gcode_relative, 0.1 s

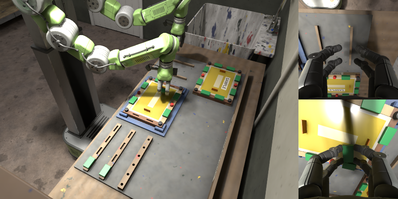R 526 -10 89, 0 0 -100, -30 96 0, 20, tips 18 -18 146, 18 18 146, -18 18 146, -18 -18 146. L 460 314 130, 0 0 -100, 0 100 0, 30, tips 18 23 146, 18 -23 146, -18 -23 147, -18 23 147. Base. Camera 800 -720 813, -31 62 -72, 89 45 0

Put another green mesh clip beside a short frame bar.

T1 G91 G1 X2.0 Y21.6 Z0.0 A-0.4 B-0.2 C-4.3 S4.9
T2 G91 G1 X0.0 Y0.0 Z0.0 A0.0 B0.0 C0.0 S30.1
